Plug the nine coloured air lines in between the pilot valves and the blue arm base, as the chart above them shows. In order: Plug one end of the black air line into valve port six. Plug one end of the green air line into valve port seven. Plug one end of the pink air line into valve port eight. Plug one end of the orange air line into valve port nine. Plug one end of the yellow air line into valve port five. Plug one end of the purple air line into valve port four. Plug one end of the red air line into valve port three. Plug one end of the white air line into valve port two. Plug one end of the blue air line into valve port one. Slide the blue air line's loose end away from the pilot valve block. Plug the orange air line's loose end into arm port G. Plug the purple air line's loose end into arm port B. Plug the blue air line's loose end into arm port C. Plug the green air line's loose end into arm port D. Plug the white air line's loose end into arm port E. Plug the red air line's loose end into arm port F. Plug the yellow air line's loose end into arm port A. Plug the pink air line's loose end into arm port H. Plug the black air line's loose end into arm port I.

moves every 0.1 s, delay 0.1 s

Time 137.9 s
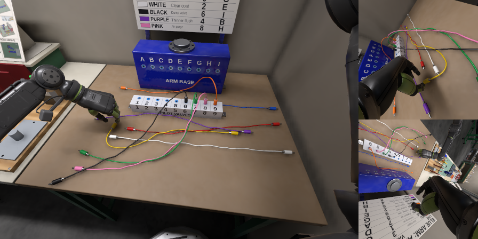C549 R520503390489559580432554451015t515526624i515568625m506544574r490540566l479539560e560504311 L439610353500598521400500503015t515474624i515432625m507456574r490460566l479461559e388571278 E492549

L499503498509503499500e494502492
L498505497513505499500
R501499497 L498506496516506498500
L498507497517506498500
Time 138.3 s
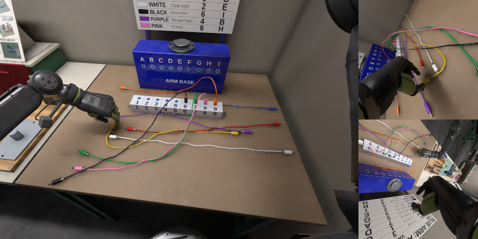C549 R520503390489559580432554451015t515526624i515568625m506544574r490540566l479539560e560504311 L439612353502595532400500507015t515474624i515432625m507456574r490460566l479461559e386572274 E492549

L498508497517506498500
L499509497518505498500
L500510497518504497500
L500511497516502497500
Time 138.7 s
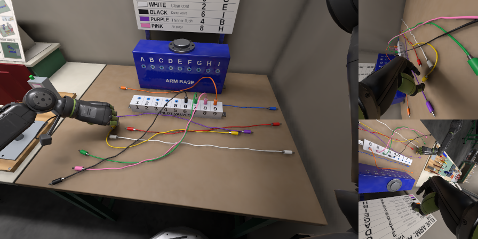C549 R520503390489559580432554451015t515526624i515568625m506544574r490540566l479539560e561504311 L438615353508583554401500515015t515474624i515432625m507456574r490460566l479461559e382577265 E492549

L500511497514501498500
L501509498510500499500
L501507499
hold
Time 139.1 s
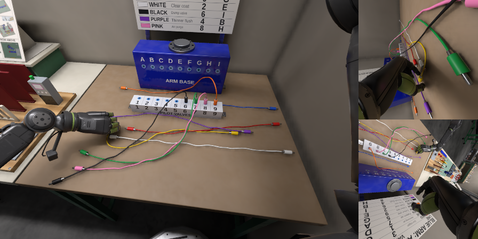C549 R520503390489559580432554451015t515526624i515568625m506544574r490540566l479539560e561504312 L438619353512570570401500517015t515474624i515432625m507456574r490460566l479461559e380581257 E492549

hold
hold
Lt500495500i500505500
hold
hold
